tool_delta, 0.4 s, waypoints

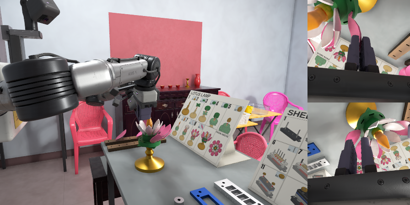R -35 162 670, -6 96 28, -36 -28 89, 12. L -50 217 836, 34 90 -27, -39 40 83, 5. Base. Camera 1178, 0 17 98, 100 0 0

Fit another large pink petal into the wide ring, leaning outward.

L498502507502503498496 B500500500
